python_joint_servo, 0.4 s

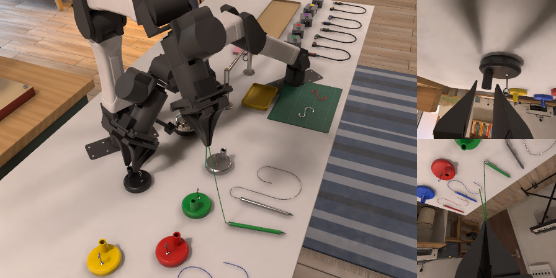R joints 14 2 80 64 94 9, 417 -216 236, 56 7 -82, -8 100 3, 2. L joints 77 58 44 33 93 3, 214 -318 46, 22 -67 -71, 95 31 1, 30. Camera 905 -460 714, -67 34 -66, 47 88 -3
right.servo_j([0.242, 0.040, 1.390, 1.111, 1.634, 0.152])
right.gripper.move(0.002)
left.servo_j([1.339, 1.012, 0.775, 0.575, 1.631, 0.053])
left.gripper.move(0.030)

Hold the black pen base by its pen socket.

left.servo_j([1.339, 1.056, 0.751, 0.557, 1.631, 0.052])
